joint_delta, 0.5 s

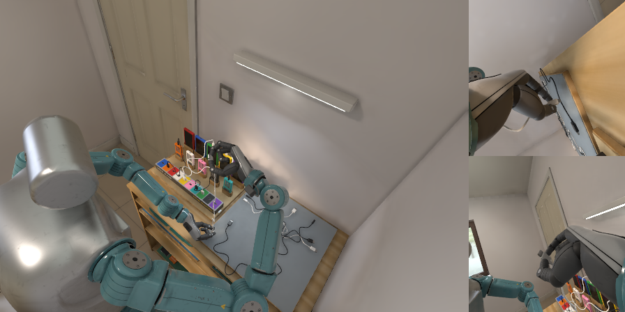R joints 61 56 -20 104 145 -63 14, 397 -179 1320, -46 84 -27, 71 54 46, 4, tips 17 33 107, 18 58 108, 7 45 63. L joints 63 7 -101 88 3 -17 -19, 420 -192 854, 75 -49 -45, 58 81 7, 0, tips 15 -35 124, 17 -56 126, 6 -44 64. Torso joints 319. Base. Camera 30 -517 1843, 58 39 -71, 63 -77 9

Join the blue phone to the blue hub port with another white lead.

R503500499500499500502496t500507497i502489493m500500500 L399480627623431217526500t503475490i504525488m500499499 T499 B500500500
